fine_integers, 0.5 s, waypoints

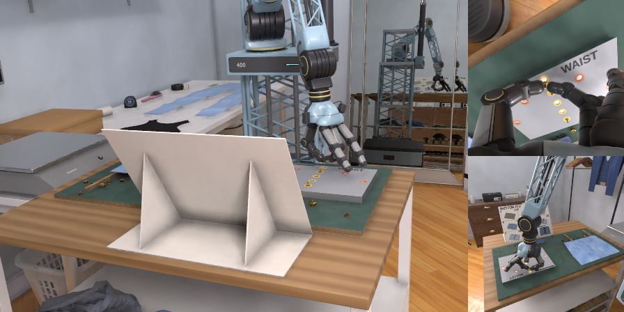R 554 365 51, 3 6 -100, 47 88 7, 4, tips 0 -16 158, 30 115 164, 0 12 161, -30 116 164. Base. Camera 1952 777 520, -86 -43 -29, -43 90 -7
55387,36485,5111,7647,30309,1042,434,0,-1587,15800,3034,11488,16422,0,1177,16068,-3034,11638,16418,0,0,0

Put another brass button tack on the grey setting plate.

55327,36383,4536,7657,30295,1083,79,0,-1457,15706,3034,11496,16414,0,896,15938,-3034,11881,16245,11,0,1
